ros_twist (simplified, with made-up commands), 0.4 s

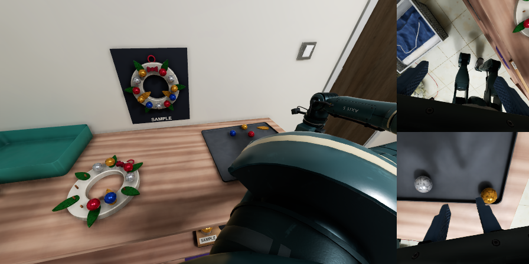R 53 -699 95, 1 1 -100, -37 -93 -1, 43. L 362 206 347, 0 0 -100, 0 -100 0, 110. Base. Head -50 35. Camera 86 -67 502, 53 -63 -57, -77 -64 0

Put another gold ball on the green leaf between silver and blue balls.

right_twist: {linear: {x: -0.089, y: -0.091, z: -0.053}, angular: {x: -0.01, y: 0.00, z: -0.59}}
right_gripper: {position: 0.043}
left_twist: {linear: {x: 0.000, y: 0.000, z: 0.000}, angular: {x: 0.00, y: 0.00, z: 0.00}}
left_gripper: {position: 0.110}
cmd_vel: {linear: {x: 0.000, y: 0.000}, angular: {z: 0.000}}
head: {pan: 0.00, tilt: 0.00}
